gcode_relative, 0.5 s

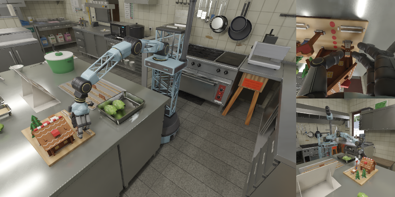R 1077 71 99, 34 -3 -94, 0 100 -3, 23, tips 0 -18 175, 30 43 178, 0 28 178, -30 91 178. Base. Camera 1345 827 794, -66 -49 -57, -62 79 3

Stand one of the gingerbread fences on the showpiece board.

G91 G1 X0.0 Y0.0 Z0.0 A0.0 B0.0 C0.0 S29.9
M100 (thumb) 0.0 1.2 0.0
M100 (middle) 0.0 2.1 0.5
